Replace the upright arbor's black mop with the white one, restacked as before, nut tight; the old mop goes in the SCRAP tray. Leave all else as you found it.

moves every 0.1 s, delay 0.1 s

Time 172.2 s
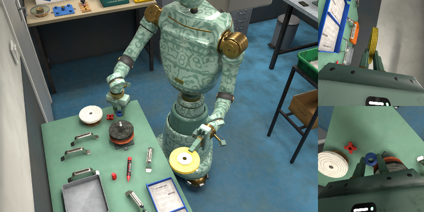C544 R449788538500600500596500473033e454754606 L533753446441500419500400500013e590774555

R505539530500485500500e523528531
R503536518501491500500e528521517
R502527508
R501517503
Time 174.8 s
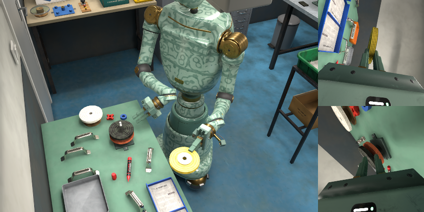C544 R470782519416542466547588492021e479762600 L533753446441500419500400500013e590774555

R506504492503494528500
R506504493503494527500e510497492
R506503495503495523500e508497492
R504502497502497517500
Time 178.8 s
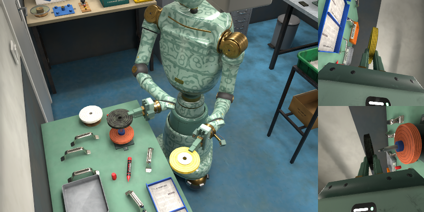C544 R463764509410500457500600500013e474758592 L534753445442499419500400501013e591774554

B515515526
B518518533
B520522538
B523525543
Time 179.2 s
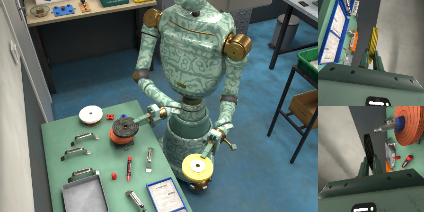C544 R472764494413500450500600500013e476758579 L548753436448499415500400500013e596774549

B525527547
B527529550
B528530552
B528530552
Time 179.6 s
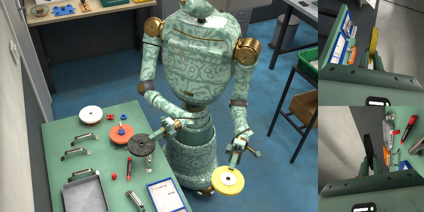C544 R492764468421500439500600500013e485758553 L575753421461500408500400500013e607774541

B528529552
B526528549
B524526546
B523524542
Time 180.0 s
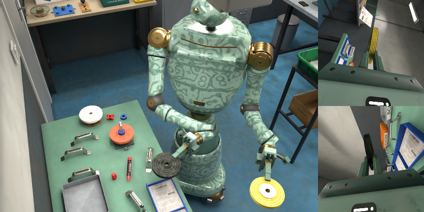C544 R518764443432500427500600500013e498757525 L608753409476500403500400500013e621774533

B520521537
B516517530
B513513523
B509509516
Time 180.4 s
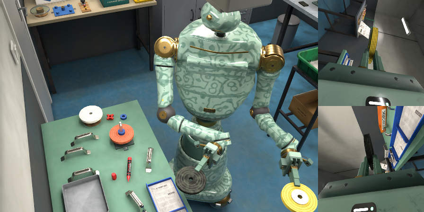C544 R542764426441500419500600500013e512757504 L636753404488500401500400500013e633774528

B505505508
hold
hold
hold
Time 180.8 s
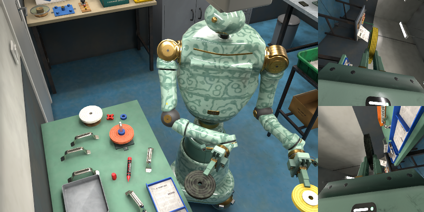C544 R546764424443500418500600500013e514758502 L640753404490500400500400500013e634774527

hold
hold
R477501495502496502500
R453504490504493504500
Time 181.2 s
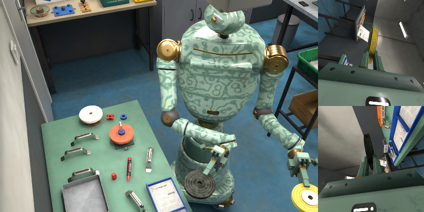C544 R546764423444500417500600500013e509758502 L640753404490499400500400500013e634774527

R443505488505492504500e436490501
R445504488505492504500e438484503
R447504488505492505500e443481507
R447504488504492505500e447479510
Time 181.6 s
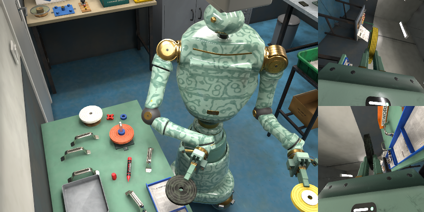C544 R521767418455504411493599508013e482751504 L640753404490499400500400501013e634774527

R446504488505492504500
R446504489505491504500
R446504491505491503500
R447505494506492502500
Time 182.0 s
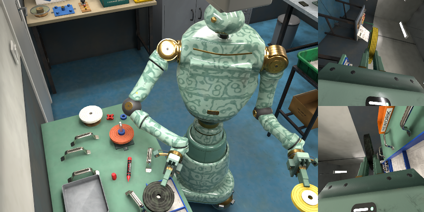C544 R497769413467508406486598514013e461741511 L640753404490499401500400500013e634774527

R447504496507492501500
R446503498507492500500e468470520
R446504501507492498500
R447503503508492497500
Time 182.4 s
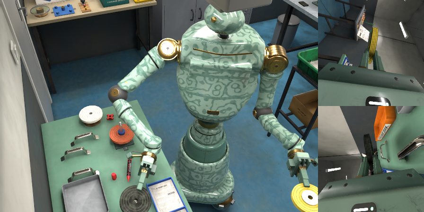C544 R473771411478518404483596522013e448729520 L640753404490499401500400501013e634774527

R448503505509492496500
R446503508509492495500
R447503510509492494500
R448503511510492493500
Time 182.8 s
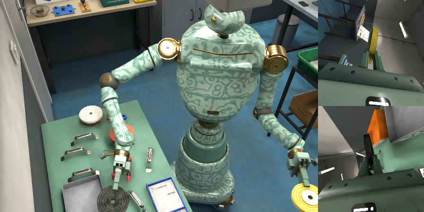C544 R449773414491532406487593533013e440720529 L640753404490499401500400501013e634774527

R448502511510493493500
R450502511510493494500e501507506
R457503511508494495500e504512501
R466505511507496496500e505510495
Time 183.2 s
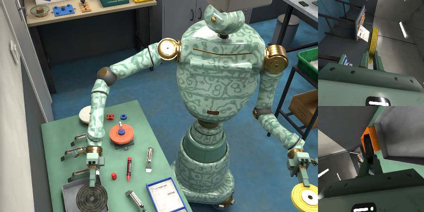C544 R426774418506547412493588546013e440721531 L640753404490499400500400501013e634774527

R483501505e502504494
Re500502497
R501499500500500500500
hold
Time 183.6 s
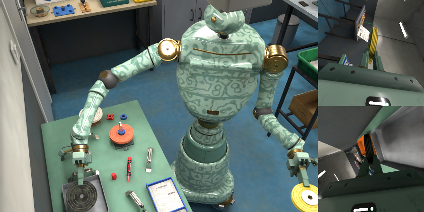C544 R419774420509550414494587549013e441722530 L640753404490500400500400500013e634774527

hold
hold
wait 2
R500508497
R500516495
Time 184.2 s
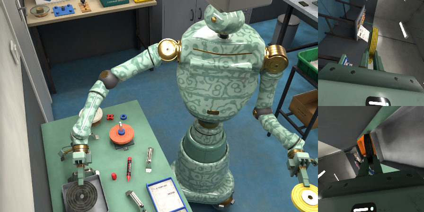C544 R419776420510550414494587550013e441724529 L640753404490499400500400501013e634774527

R500521496
R500521499500500500500e512519491
R500521501e513520491
R500520501501500500510e512516491
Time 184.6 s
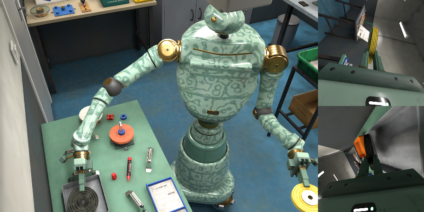C544 R419785419510550414494587550013e447732525 L640753404490499400500400501013e634774527

R500514501504500501506
R500509503508500501505
R500506505511500501500
R500507505514500502513
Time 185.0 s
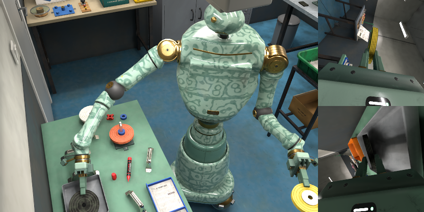C544 R419791420510559420493580559023e448731522 L640753404490499400500400501013e634774527

R499510504516500502500
R499512503516500502510
R500514503516500502500
R499513503515500502504
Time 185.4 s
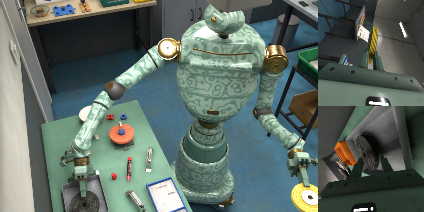C544 R419795421508575434491566574046e448727516 L640753404490500400500400500013e634774527

R500507504509500502500
R500502506
R499500509
R498499510
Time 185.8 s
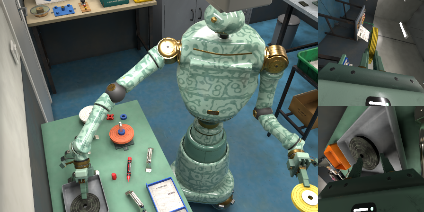C544 R419798424506582443490557581050e450726513 L640753404490499400500400501013e634774527

R499499506
hold
hold
hold
R500475505
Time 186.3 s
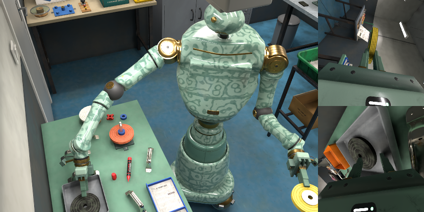C544 R418798425506582443490557581050e448726514 L640753404490500400500400500013e634774527

R500455508
R499466508
hold
hold
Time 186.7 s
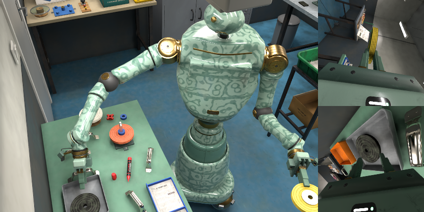C544 R418786428506582443490557581050e442719522 L640753404490499400500400501013e634774527

hold
B500500499
B496498492
B490495480
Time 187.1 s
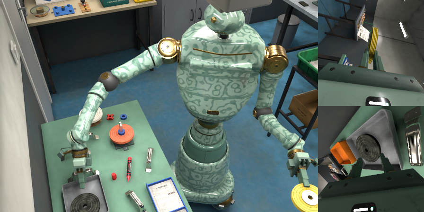C544 R418786428506582443490557581050e442719522 L640753404490499401500400500013e634774527

B482493466
R499498503 B475490453
B470488442
B467487436
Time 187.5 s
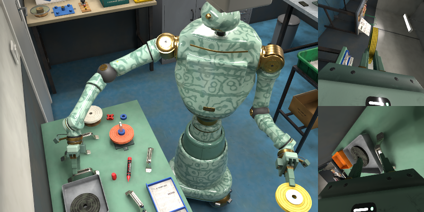C544 R402786457499582443500557582050e436718553 L619753406478500402500400500013e627774530

B464486431
B463486428
B464486429
L501499501 B466487434
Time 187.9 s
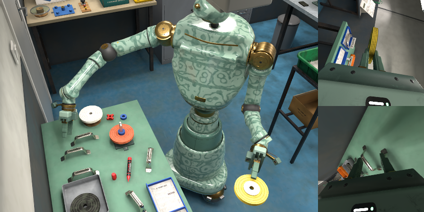C544 R383786505489582444516557580050e435718588 L587753415460500408500400500013e619774534

B469488441
B475490451
B481492463
B488495477
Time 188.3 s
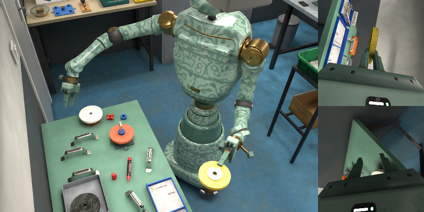C544 R374786559478582447531558576050e441718632 L556753431443499418500400501013e611774542

B495498491
hold
hold
hold
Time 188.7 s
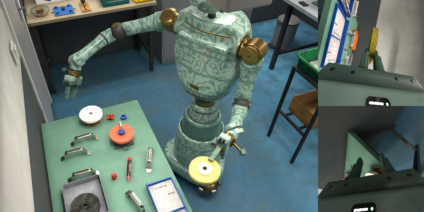C544 R374786566476582448533557575050e442718636 L552753433441499419500400500013e610774542

hold
hold
hold
R514504498495490499488
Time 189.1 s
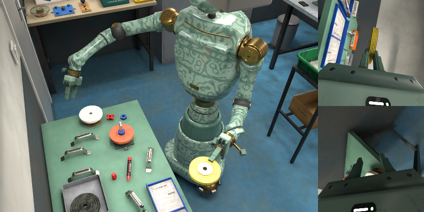C544 R374786566476582448533557575050e442718636 L552753433441500419500400500013e610774542

R527508495490479498500
R532507495488476498500
R534504495487476499500
R538498494485477501500
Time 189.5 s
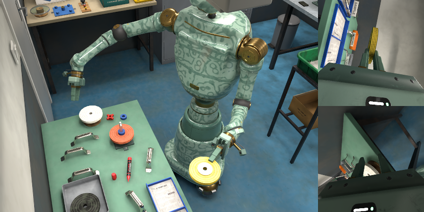C544 R383788564493575435516566574038e444723638 L552753433441499419500400500013e610774542

R540493494484478503500
R533492496487482503500e509515510
R524493497490486502500e508515504
R514497499e505509501
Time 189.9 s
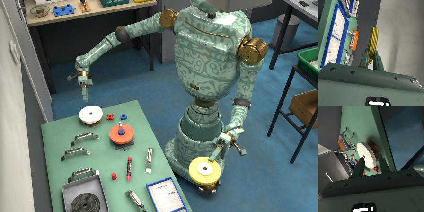C544 R399786562513560421492580559038e448729643 L552753433441499420500400500013e610774542

R505498500498498500500e502503501
R501499500e500500499
R500500500
hold
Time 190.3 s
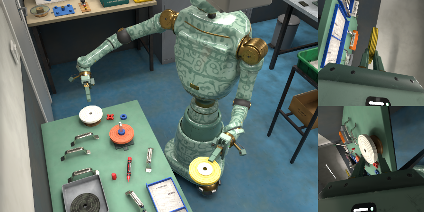C544 R402785561518556419487583554038e449731643 L552753433441499419500400500013e610774542

hold
hold
R502508495
R504516489e504515486
R505518482e505517481
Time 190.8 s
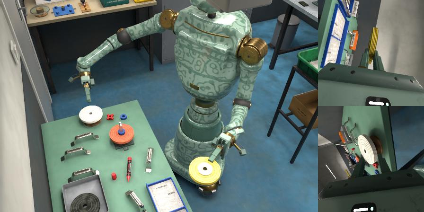C544 R403788560519556419487583554038e450734640 L552753433441499419500400500013e610774542

R506515479
R504509483
R502505491
R501501497
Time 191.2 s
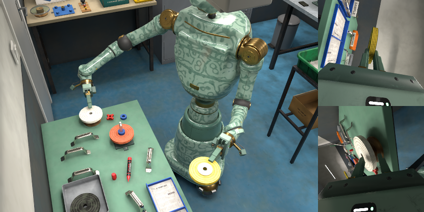C544 R405794553519556419487583554038e451737634 L552753433441500419500400500013e610774542

hold
R500500501
R500500501500500500462
hold
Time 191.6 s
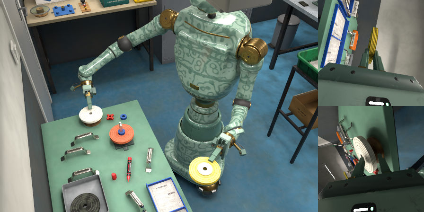C544 R405794552519556419487583554035e451738633 L552753433441499419500400500013e610774542

R501502501
hold
hold
hold
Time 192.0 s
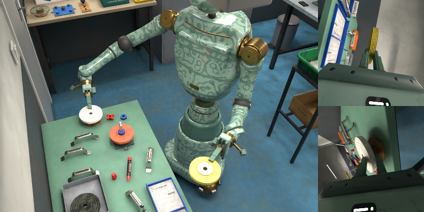C544 R404793552518554418488584552025e451738633 L552753433441499419500400500013e610774542

R501500501500499500500
R501496501496499499500
R501494501494500498500e505508499
R501492501493500498500e506510498
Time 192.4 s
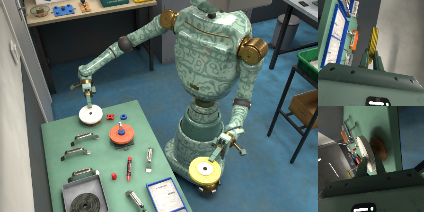C544 R404791552519548414489588546020e452740633 L552753433441499419500400500013e610774542

R501491500492499498500e506508496
R501488499491499498500e505507495
R504477497488500497500e508510499
R509467493485500496500e512514501
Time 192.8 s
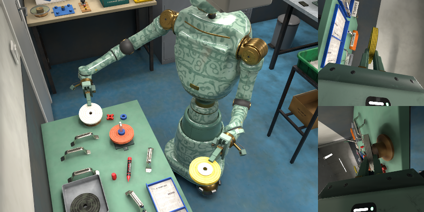C544 R405785551521534408492594533013e455744632 L552753433441500419500400500013e610774542

R522468482485499495500e518521499
R536474471486498495500
R543477465486497495500
R544477465486497494500
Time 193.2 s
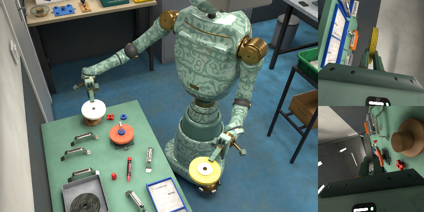C544 R417773541525511404499599512013e464753632 L552753433441500419500400500013e610774542

R544480466488499495500
R546484466491502497500
R546492468496508500500
R544499472500513502500
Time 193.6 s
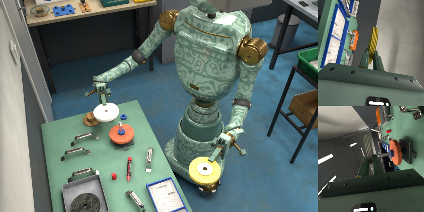C544 R434766527525496403505600497013e473760630 L552753433441500419500400500013e610774542

R538501478502515503500
R529502485503513503500
R516501492502507502500
hold
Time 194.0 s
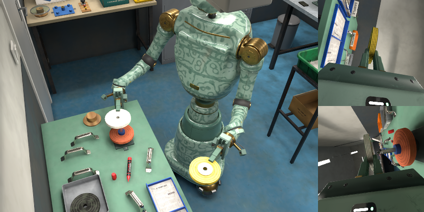C544 R451766517504500400500600500013e487768633 L552753433441499419500400500013e610774542

hold
hold
hold
hold
hold
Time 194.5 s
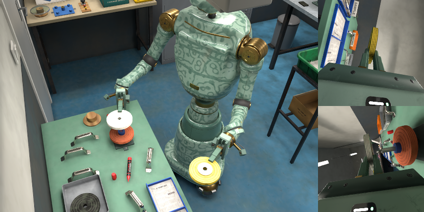C544 R452766516504500400500600500013e487768633 L552753433441499419500400500013e610774542

R501503500500500499500
R502506500501500499500
R502508500
R501510501
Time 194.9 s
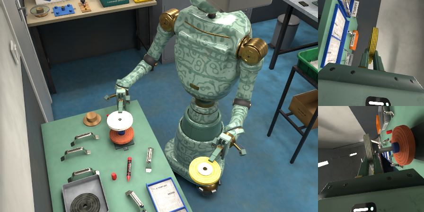C544 R452769516504501400501600501013e488768633 L552753433441499419500400500013e610774542

R501510501
R501511500
R500511500
R500510500
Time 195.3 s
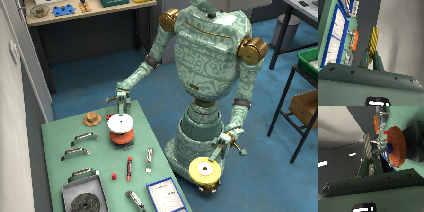C544 R452773516504501400501600501013e490769632 L552753433441500419500400500013e610774542

R500506500
hold
hold
R500511501
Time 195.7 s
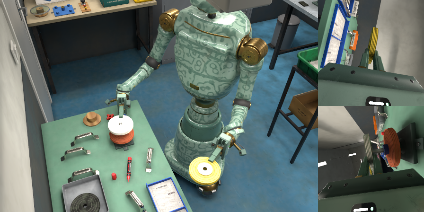C544 R452776516504501400501600501013e491769630 L552753433441499419500400500013e610774542

R500522500
R500521500
R500516500
R501509500
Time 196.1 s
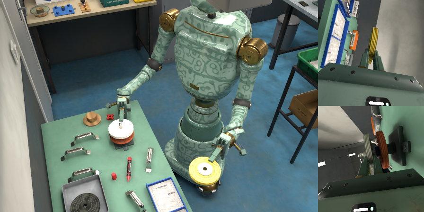C544 R452784516504501400501600501013e494771627 L552753433441500419500400500013e610774542

R501503501500500500510
R500500501500500500507
hold
R500500500
